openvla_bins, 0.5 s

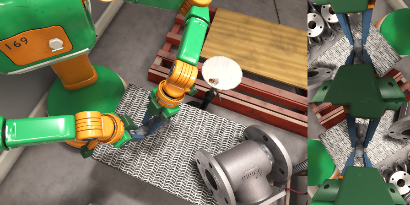R -49 90 626, 35 19 92, 53 77 -36, 27. L -15 71 637, -35 59 73, -55 -76 35, 27. Camera 1036, 0 -43 -90

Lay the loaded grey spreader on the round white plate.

128 129 128 128 127 127 146 128 128 128 128 128 128 1
